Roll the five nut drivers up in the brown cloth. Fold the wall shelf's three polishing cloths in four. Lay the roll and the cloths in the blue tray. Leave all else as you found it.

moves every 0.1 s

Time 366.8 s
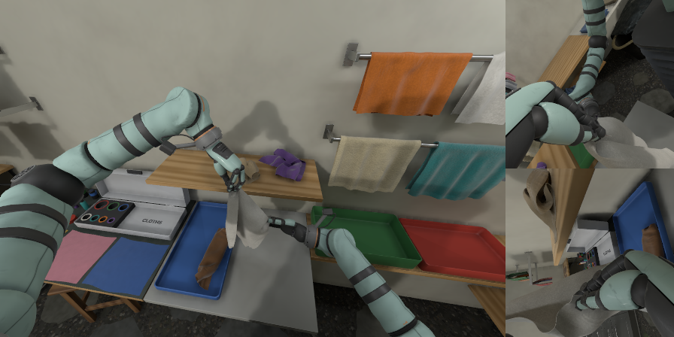C536 R509614336412453489459562567000t512537605i518541605m503541605e583626256 L484581334500600500408501540000t509460604i517464603m505455608e404561312 E509536

R509496497511504492500 L501505499500498500500
R509496497511504492500 L501505499
R509495497511504492500 L501505499500498500500
R509495497511504492500 L501506500
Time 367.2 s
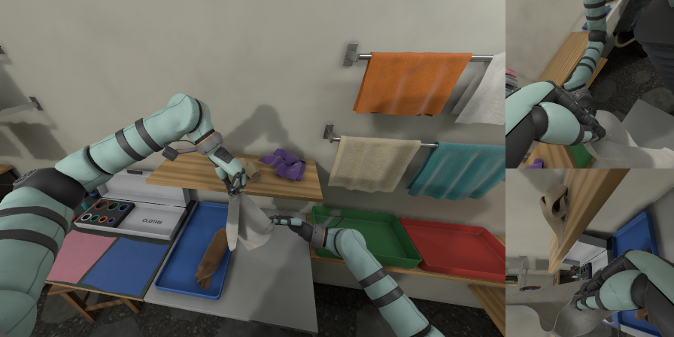C536 R513614336406467488471554579000t512537605i518541605m503541605e586625253 L484584334500600500407500537000t509460604i517464603m505455608e404563312 E509536

R510496497511505492500 L501506500501498500500
R510496497511505492500 L501505499
R509495496511504491500 L501505499500498500500
R509495496511504491500 L501505500
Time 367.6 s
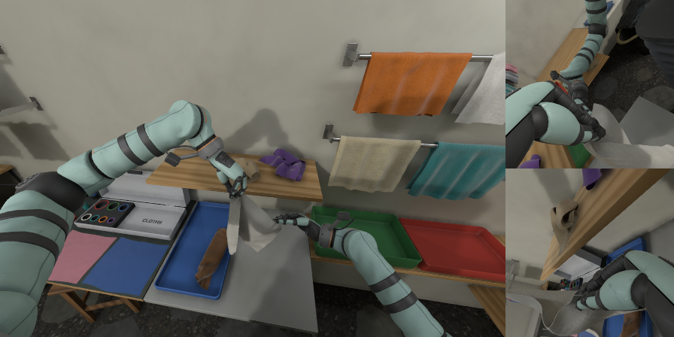C536 R517613335402482490483543589000t512537605i518541605m503541605e590625250 L485587335500600500406500535000t509460604i517464603m505455608e404565312 E509536

R510496497511504492500 L501505500500498500500
R510496497511505492500 L501505500
R509495496511505492500 L501505500500498500500
R508495496511504492500 L500505500
